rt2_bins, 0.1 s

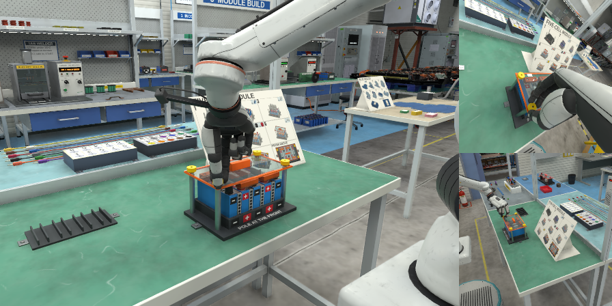R 512 213 147, 0 0 -100, 75 -66 0, 13, tips 20 47 176, 34 82 177, 9 81 177, -15 61 79, -31 60 72. Base. Camera -107 625 438, 78 -56 -30, -58 -82 1

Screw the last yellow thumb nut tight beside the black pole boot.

0 128 128 128 128 128 128 255 129 128 128 128 128 128 128 128 128 128 128 128 128 128 128 128 128 128
